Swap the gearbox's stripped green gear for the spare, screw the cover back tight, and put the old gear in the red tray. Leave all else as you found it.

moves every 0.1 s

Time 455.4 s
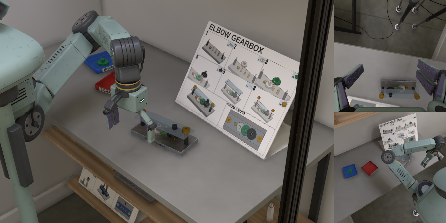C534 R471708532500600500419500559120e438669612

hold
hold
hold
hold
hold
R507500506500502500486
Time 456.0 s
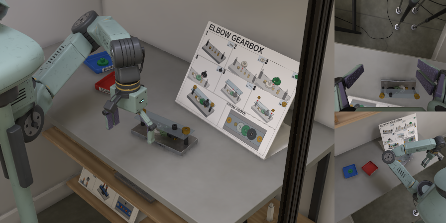C534 R471708531500600500419500559120e438669612

R515501513500504500472
R524501521500506500500e494503505
R532501527500508500461e490497505
R538501532500509500500e495503504
R540502534500510499468e498504502
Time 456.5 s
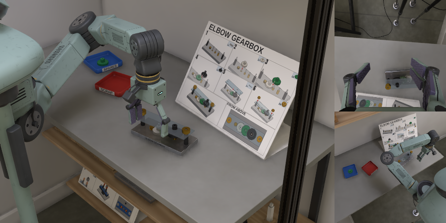C534 R485708543499600500427500569092e436671614

R540502534501511499500e501504501
R540501534501511499500e501497498
R538501532500510499500e501494497
R534501529500508499500e504496496
R526501521501506499500
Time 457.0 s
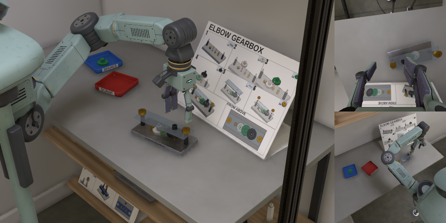C534 R505709560499600499441500581070e436671614

R518501514501505499500
R509500507
hold
hold
hold
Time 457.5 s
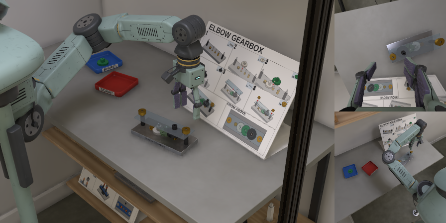C534 R510709564500600500445500583070e438672613

hold
hold
hold
R500500499
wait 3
R499507502500500500484
R498516503500501500468
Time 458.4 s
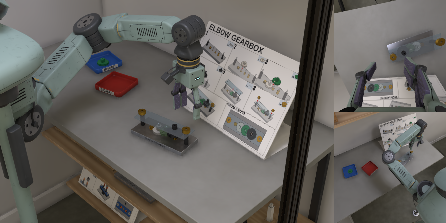C534 R510710564500600500445500583068e438672613

R498522504
R498523504500501500500
R498520503
R499516502
R499510501
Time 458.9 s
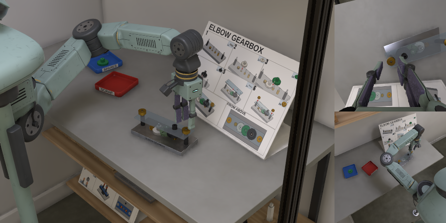C534 R509721565500600500446500584038e436678616

hold
hold
hold
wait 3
R500506500500501500493
R500511500
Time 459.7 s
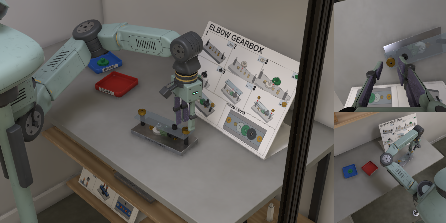C534 R509723565500600500446500584037e436679616

R500512501
R500509501500500500482
R500506501
R500503500500498500500
R501502500500489500500
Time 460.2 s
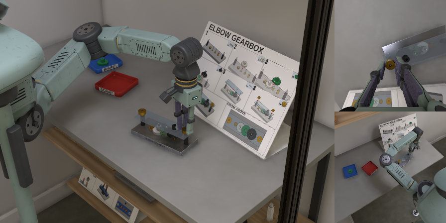C534 R509727566500600500446500584024e436680617

R501502500500477500500
R501502500500463500500
R501502500500451500500
R501502500500446500500
R500502500500445500500
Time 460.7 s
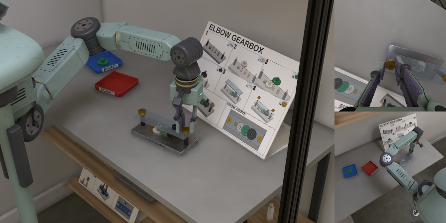C534 R509727566500600500404500528024e435676616

R500502500500447500500
R500502500500447500500
R500502500500446500500e497489497
R500502500500446500500e500500500
R500502500500446500500
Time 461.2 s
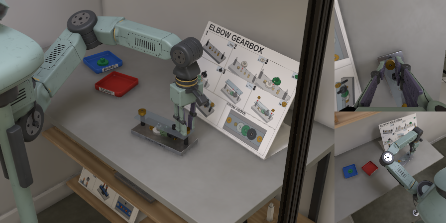C534 R509726566500600500418500443024e433670615

R500502500500446500500e501501500
R500502500500445500500e501503501
R500502500500445500500
R500502500500445500500e501502500
R500502500500446500500e501503500
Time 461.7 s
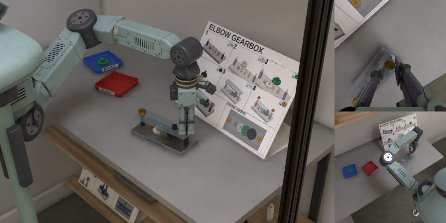C534 R509726566500600500514500401024e433670615

R500502500500447500500e500498499
R500502500500446500500e501502500
R500502500500445500500
R500502500500446500500e501501500
R500502500500446500500e502504501
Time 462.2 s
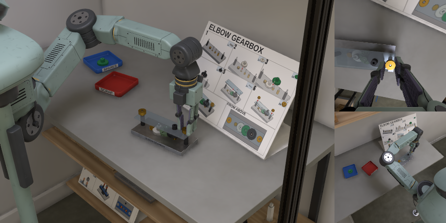C534 R509726566500600500590500456024e433669615

R500502500500445500500
R500502499500445500500e501501500
R500502499500448500500e501503501
R500502500499457500500
R500502500499469500500
